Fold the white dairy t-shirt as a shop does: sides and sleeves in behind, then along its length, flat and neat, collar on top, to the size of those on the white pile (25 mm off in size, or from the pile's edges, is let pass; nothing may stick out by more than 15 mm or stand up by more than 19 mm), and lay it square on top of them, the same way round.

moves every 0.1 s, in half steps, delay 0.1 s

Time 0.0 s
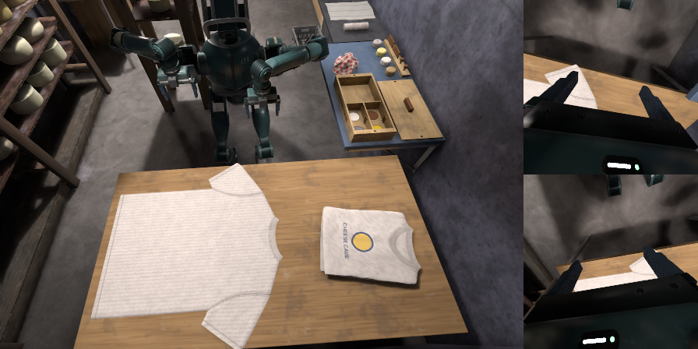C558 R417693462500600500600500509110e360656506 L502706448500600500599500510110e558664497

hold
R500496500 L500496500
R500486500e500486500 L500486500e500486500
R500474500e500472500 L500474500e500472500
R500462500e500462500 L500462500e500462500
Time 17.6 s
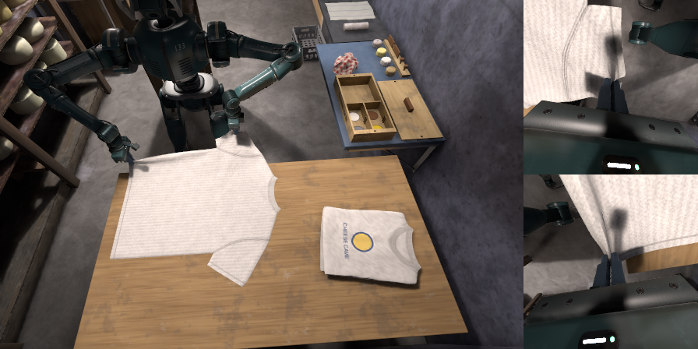C558 R346755426500600505506505400004e290666458 L470746459500600504494496600004e532668491

R501488490508500501500 L502460472510500499500
R501490488508500501500 L502460468510500499500
R501490486510500501500 L503460466508500501500e489476481
R501488486510500501500 L503460462508500501500
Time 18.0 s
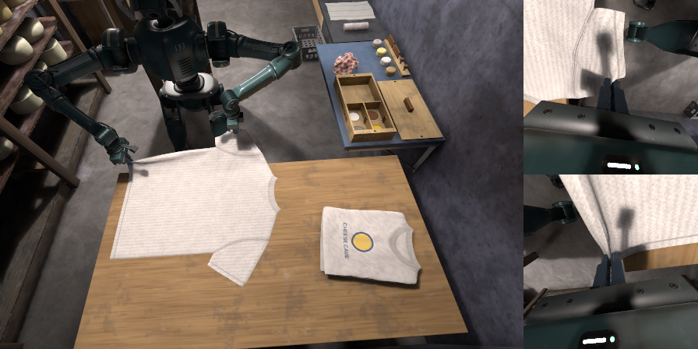C558 R346753423499599511506511401004e292665456 L470737453500599511494489599004e531664487

R501490484510500501500 L501462458510500501500
R501492484510500501500 L502464454510500501500
R501492482510500501500 L504468448510500499500
R501492482510500501500 L504472446512500499500
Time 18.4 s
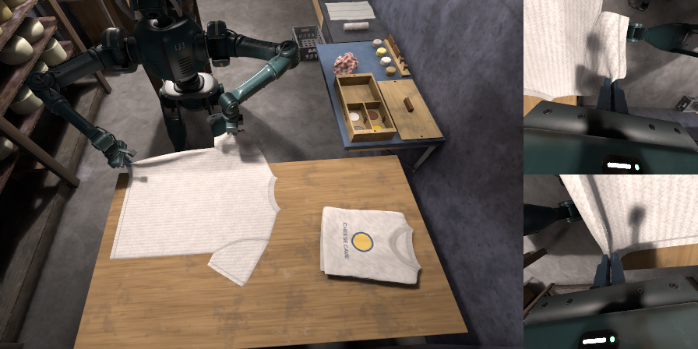C558 R347751420499598519506519402004e295665453 L471729443499598518494482598004e527660482

R502494480512500501500 L502476444512500501500
R501496482512500501500 L502480444510500501500
R501496482510500501500 L504484444510500501500
R502498480510500501500 L502488442510500501500e463492459
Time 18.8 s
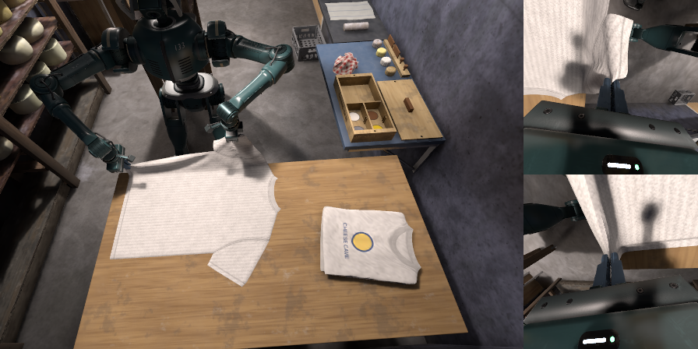C558 R347750415498596527505527404004e300666449 L471723431498596527494473596004e521658473

R502500480510500501500 L502494442510500499500
R501500482510500501500 L504498444508500499500
R501500484508500501500 L502502450508500501500
R503502486508500501500 L502504452508500501500
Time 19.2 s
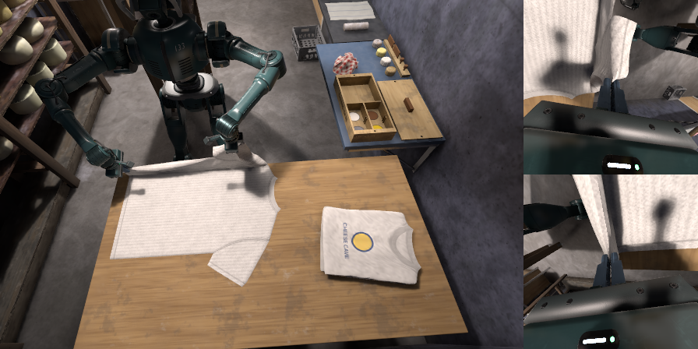C558 R347749411498594534505534406004e304668446 L472722418498594534494466594004e513657464

R501504486508500501500 L504506454508500501500
R501504486508500501500 L503510456508500501500
R501504488508500501500 L503510462506500500500
R501504488506500500500 L501510466506500498500
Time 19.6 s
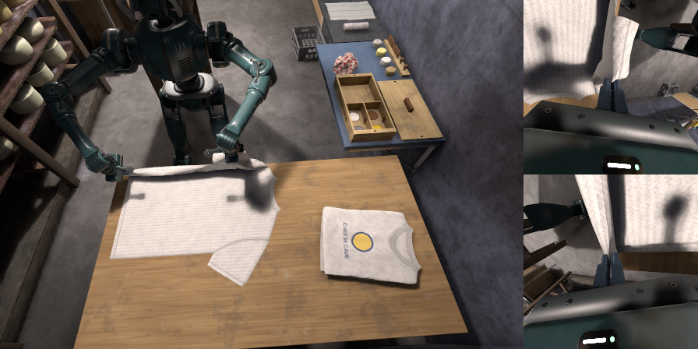C558 R347750408498592540505540408004e309670443 L473724409497592540495460591004e504660456

R501504492506500500500 L502510470504500498500
R501504492 L502512474504500500500
R500502496502500500500
L500502496
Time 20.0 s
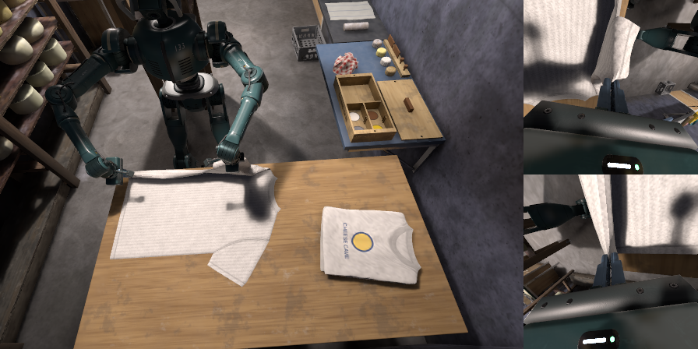C558 R347751406497590543505543410004e313672441 L473726403497590543494456590004e495664450

hold
hold
hold
hold
